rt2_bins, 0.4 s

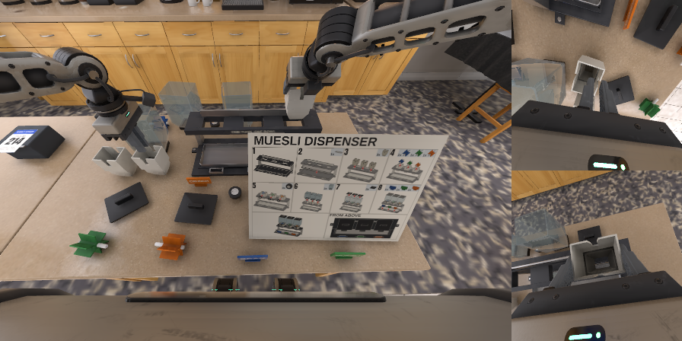R 586 -129 1031, 64 2 -77, 3 -100 0, 75. L 459 329 932, 0 -1 -100, -100 -2 0, 12. Base. Head 0 54. Camera 113 0 1292, 58 0 -81, 0 -100 0

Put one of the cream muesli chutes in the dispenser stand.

0 128 127 123 129 127 126 107 128 128 128 128 128 128 228 128 128 128 128 128
